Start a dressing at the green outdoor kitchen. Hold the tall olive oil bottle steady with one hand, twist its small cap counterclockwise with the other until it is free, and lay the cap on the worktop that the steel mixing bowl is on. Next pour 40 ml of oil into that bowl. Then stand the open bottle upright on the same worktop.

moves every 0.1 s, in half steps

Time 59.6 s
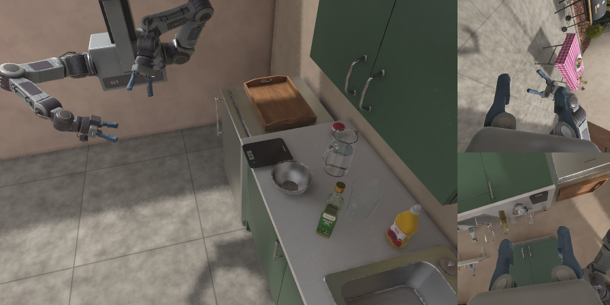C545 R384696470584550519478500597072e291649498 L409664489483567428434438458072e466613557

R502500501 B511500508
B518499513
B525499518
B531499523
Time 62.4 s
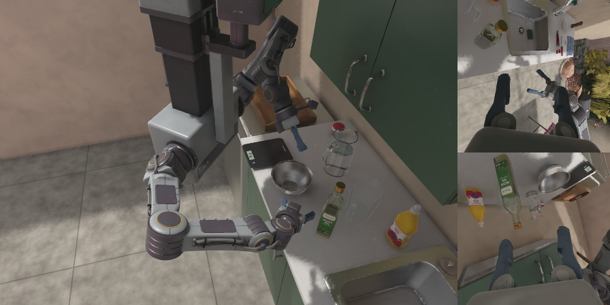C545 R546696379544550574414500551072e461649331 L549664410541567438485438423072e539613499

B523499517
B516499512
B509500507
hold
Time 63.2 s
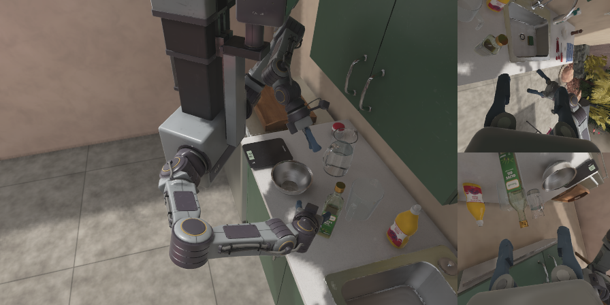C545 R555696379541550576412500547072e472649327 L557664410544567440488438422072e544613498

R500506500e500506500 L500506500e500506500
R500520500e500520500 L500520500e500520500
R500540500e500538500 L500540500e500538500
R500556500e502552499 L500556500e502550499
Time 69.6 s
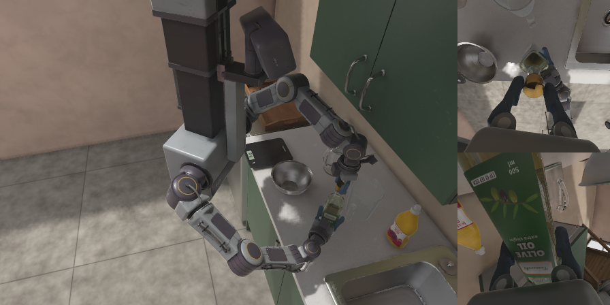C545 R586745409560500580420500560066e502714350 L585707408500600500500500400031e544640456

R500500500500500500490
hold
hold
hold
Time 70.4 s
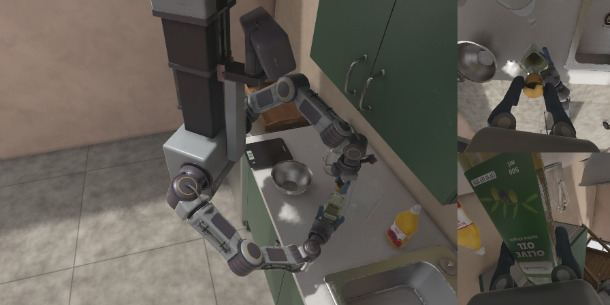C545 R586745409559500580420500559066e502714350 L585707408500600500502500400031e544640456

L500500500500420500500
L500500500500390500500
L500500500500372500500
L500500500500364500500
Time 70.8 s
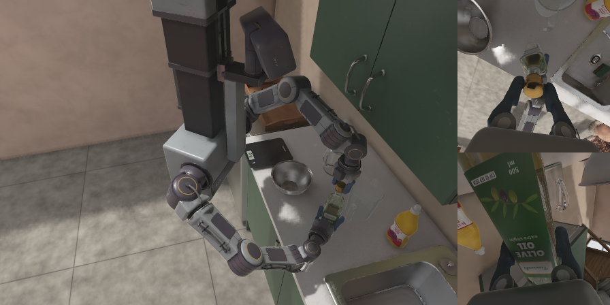C545 R586745409559500580420500559066e502714350 L585707407500600500560500420031e545641456

L500500500500362500500
L500500500500360500500
L500500500500360500500
L500500500500360500500
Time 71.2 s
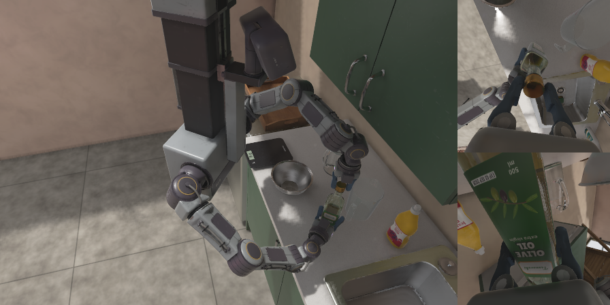C545 R586745409559500580420500559065e502714350 L585707407500600500599500487031e548644455

L500500502500360500500
L500500502500360500500e508512494
L500500502500360500500e505506495
L500500500500362500500e500500498
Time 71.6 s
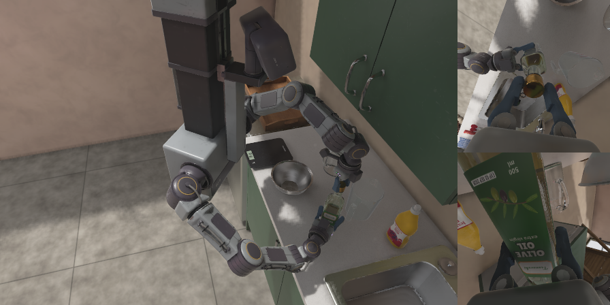C545 R586745409559500580420500559065e502714350 L585707408500600500579500561031e549646454

L500500500500362500500e499498498
L498500500500360500500e496496499
L498500500500360500500e498498500
L498500500500360500500e498498500
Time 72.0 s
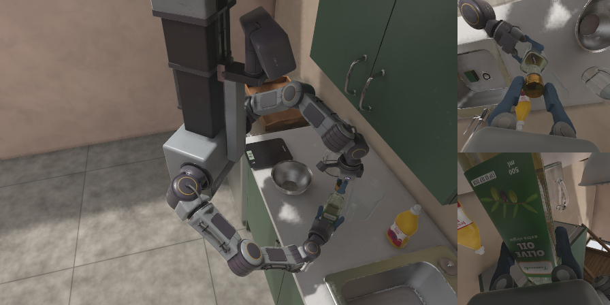C545 R586745409559500580420500559065e502714350 L585706407500600500522500598031e549646454

L500498500500360500500e499500498
L500498500500360500500e499500498
L500498500500360500500e498500500
L498498500500360500500e498498500
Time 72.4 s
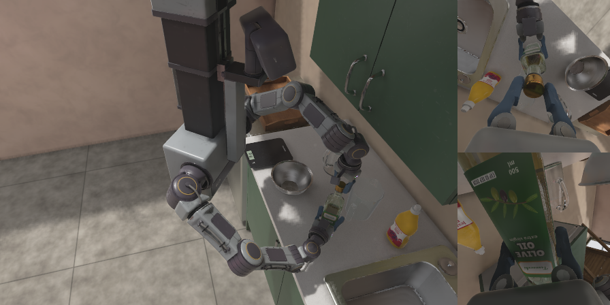C545 R586745409559500580420500559065e502714350 L585706407500600500438500579031e549646454

L498496500500360500500e498498500
L500496500500360500500e498498501
L500496500500360500500
L500496500500360500500e498500500
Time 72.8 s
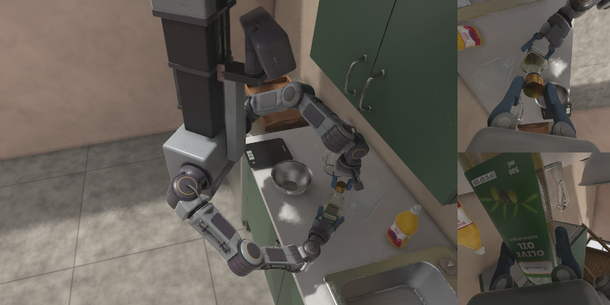C545 R586745409559500580420500559065e502714350 L585706408500600500401500511031e549646454

L500496500500360500500e498498501
L500496500498362500500e499496504
L500498500498374500500e499496504
L500500500500394500500
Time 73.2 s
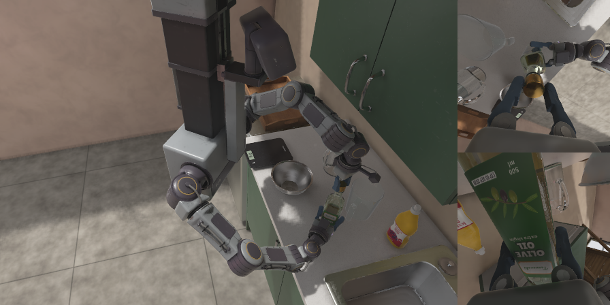C545 R586746409560500580420500560065e502714350 L585706407500600500420500441031e549646454

L500500500500430500500
L500500500500462500500
hold
hold
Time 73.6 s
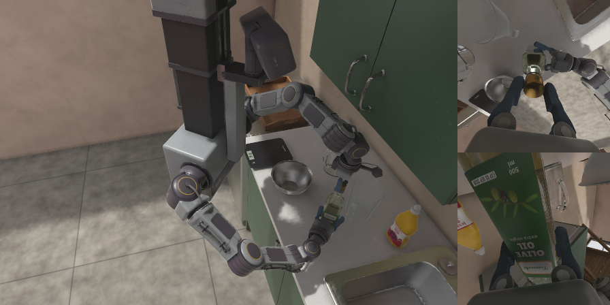C545 R586746409560500580420500560065e502714350 L585706408500600500436500424031e549646454

hold
hold
L500486500
L496472501500502500500
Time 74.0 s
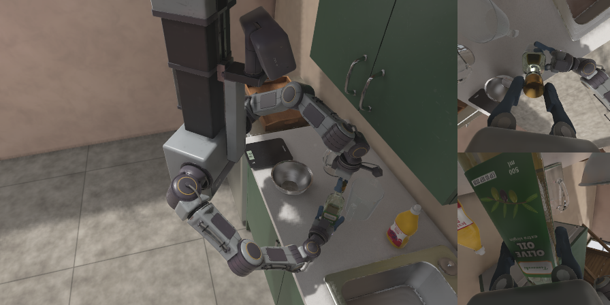C545 R586746409560500580420500560065e502714350 L584705408500600500436500423031e549646453

L474460512500512500500e480462522
L445460524500524500500e483446554
L408480542502542500500e497440590
L383508552501558502500e512454606
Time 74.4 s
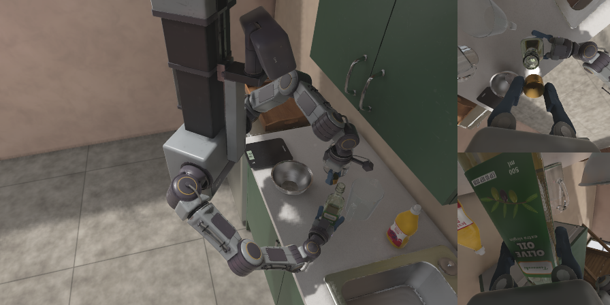C545 R586746409559500580420500559065e502714350 L575700412501600500425501434031e546639460

L380548554501572502500e528478599
L390584550500582502500e535504576
L408614540500590502500
L425632532500594502500
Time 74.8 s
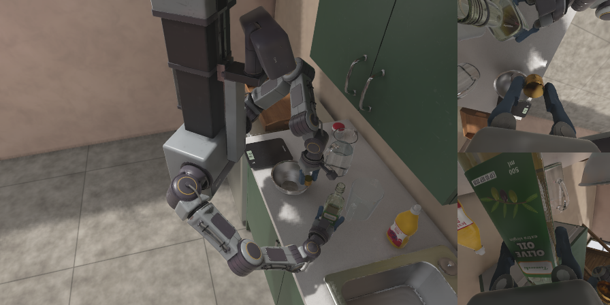C545 R586746409559500580420500559065e502714350 L558714419501600501403501474031e551638474

L443642526500594502500
L454650520498594501500
L470654513498590501500
L482658508498584501500
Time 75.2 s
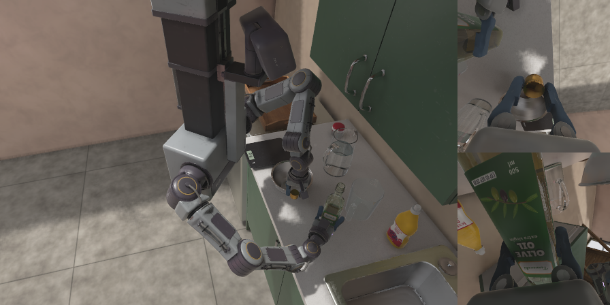C545 R586746409560500580420500560065e502714350 L551738422500600501403500525031e557646470

L493662504500574502500
L498660501498564500500
L500646502498544500500
L500624502
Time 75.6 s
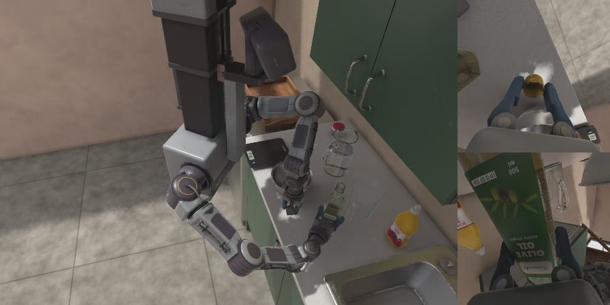C545 R586746409560500580420500560065e502714350 L551763423499600501417499556031e562660459

L500594502
L500568500
L502542500
L502524500500500498515
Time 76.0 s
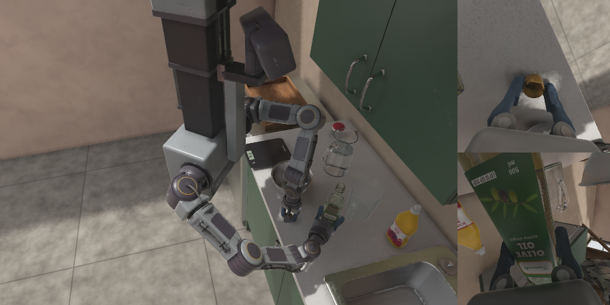C545 R586746409560500580420500560065e502714350 L551774423499600500418500557031e563670455

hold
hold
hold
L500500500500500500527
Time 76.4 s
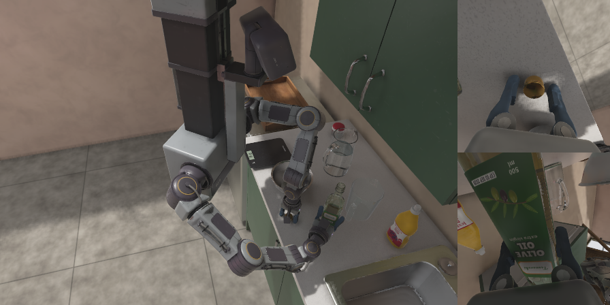C545 R586746409560500580420500560065e502714350 L551775423500600500418500557046e563671454

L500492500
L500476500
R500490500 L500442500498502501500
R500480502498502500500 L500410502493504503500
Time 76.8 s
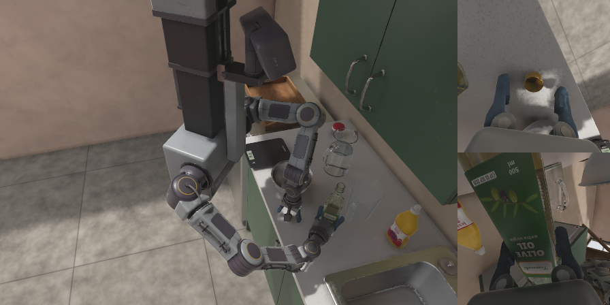C545 R586745409560501580420500560065e502714350 L551770423500600500418500558072e563668455

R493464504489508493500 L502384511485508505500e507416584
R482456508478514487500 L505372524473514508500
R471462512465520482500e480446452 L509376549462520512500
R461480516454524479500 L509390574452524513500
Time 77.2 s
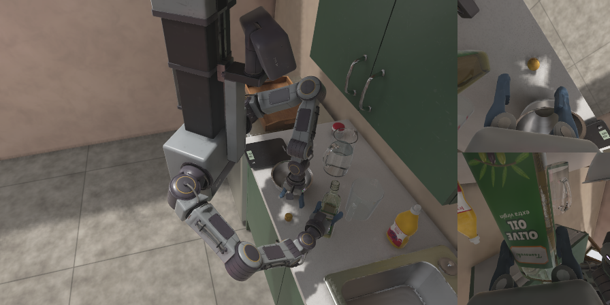C545 R583739410567506574426514566067e501707344 L552750428495599484423506564072e564655473

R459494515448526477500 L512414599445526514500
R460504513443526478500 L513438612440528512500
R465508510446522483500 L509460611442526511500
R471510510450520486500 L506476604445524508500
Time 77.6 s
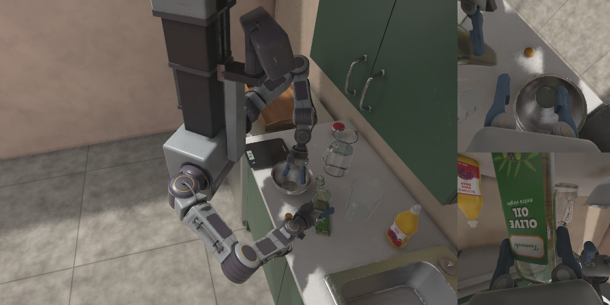C545 R577739412578518560438542567069e499700340 L555739446485589456432523569072e560658517

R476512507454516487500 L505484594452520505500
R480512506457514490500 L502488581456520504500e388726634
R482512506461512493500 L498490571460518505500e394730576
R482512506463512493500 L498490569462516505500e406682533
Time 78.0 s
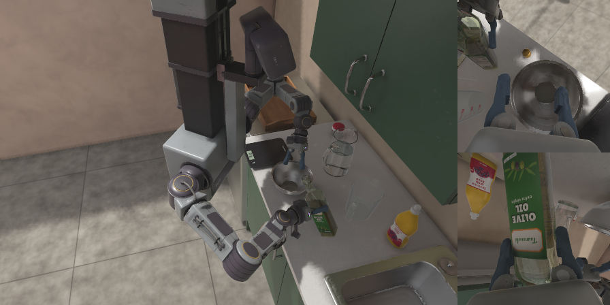C545 R573741413583527548446560559066e500697340 L556736459478574437439540568072e542691543

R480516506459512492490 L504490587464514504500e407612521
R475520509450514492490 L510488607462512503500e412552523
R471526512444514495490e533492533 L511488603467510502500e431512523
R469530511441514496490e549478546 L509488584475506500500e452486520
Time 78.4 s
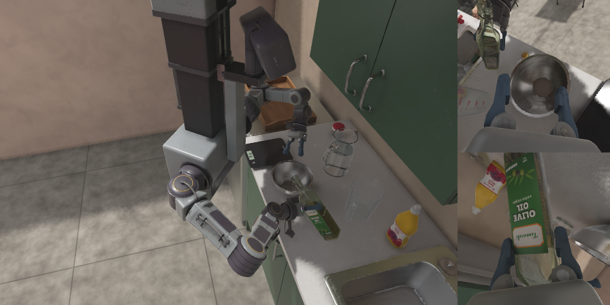C545 R569744414587534535452575546064e503697343 L557735473473561426442551563072e528705547

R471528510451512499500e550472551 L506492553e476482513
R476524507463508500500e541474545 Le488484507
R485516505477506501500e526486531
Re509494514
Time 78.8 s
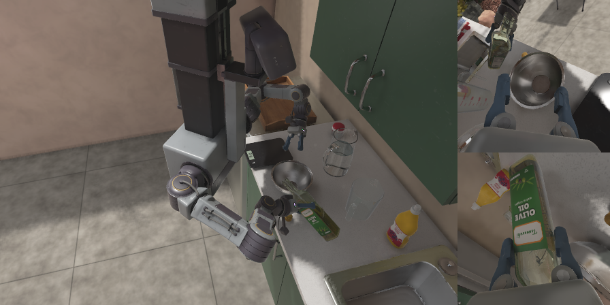C545 R565748415589539521456585529063e510693350 L558733479472557423443555561072e525703548

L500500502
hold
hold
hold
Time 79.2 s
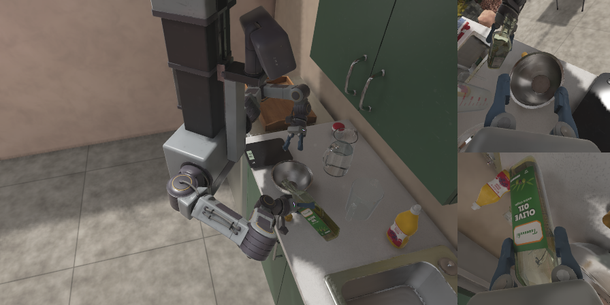C545 R565748416590540520456585528063e511693351 L558733480472557423443555561072e525702548

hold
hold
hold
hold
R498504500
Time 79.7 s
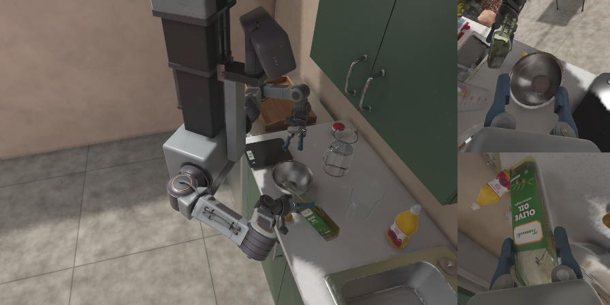C545 R565748416590540520456585528063e511693351 L558733480472557423443555561072e525702548

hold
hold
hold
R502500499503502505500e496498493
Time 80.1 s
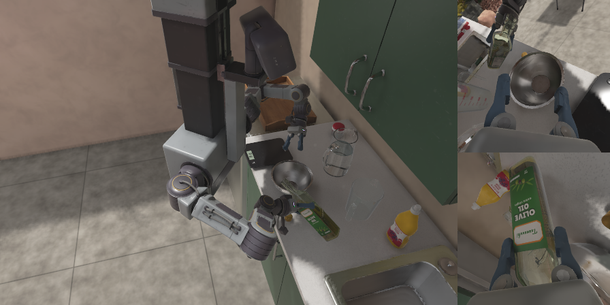C545 R565749416590540520456585528063e511693352 L558733480472557423443555561072e525702548

R506496499506504510500e491498486
R515488497511508515500
R521480497516510518500e472522469
R529474490520514521500e471534475
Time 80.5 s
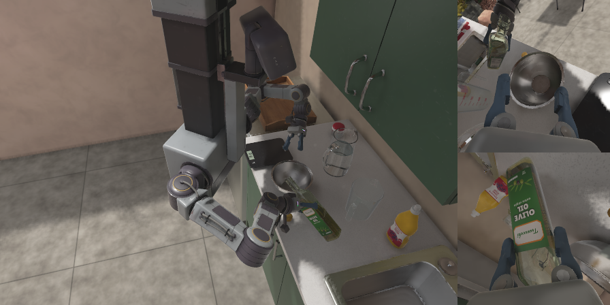C545 R567747415587546518450579535062e508694348 L558733480472557423443555561072e525702548

R534472487523518524500
R538472480525520526500
R538472476525522526500
R537476472527522527500
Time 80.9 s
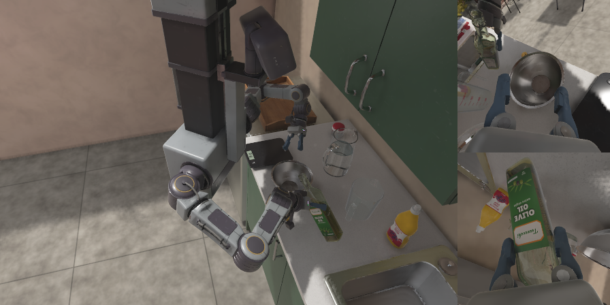C545 R573743413580557517443565551062e506700347 L558733480472557423443555561072e525702548

R536478471527522525500
R534482469529522523500
R532484469529522523500
R531488466530520521490e499500498
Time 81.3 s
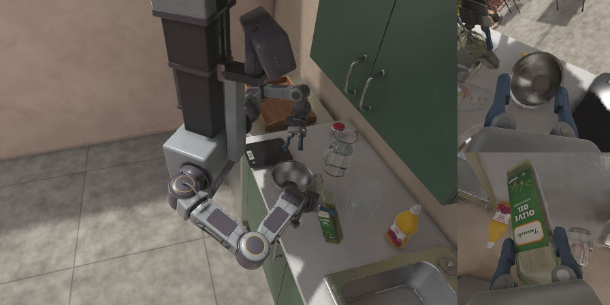C545 R579740408573566518442546568062e507699348 L558733480472557423443555561072e525702548

R531490466530520521500e499502498
R529492464530522519500
R528496461530522519500
R524500458533522518500
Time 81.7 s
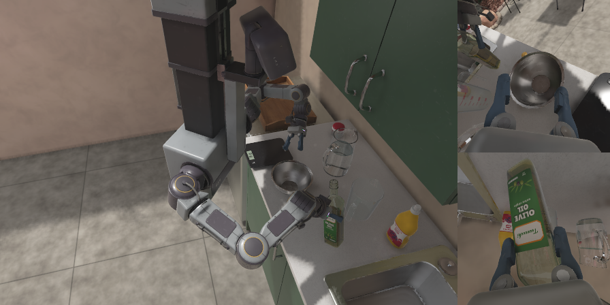C545 R584739402567571522447525581062e507699347 L558733480472557423443555561072e525702548

R522502458531520518500
R517506463527514515500
R515506471520508511500
R509508480513504507500
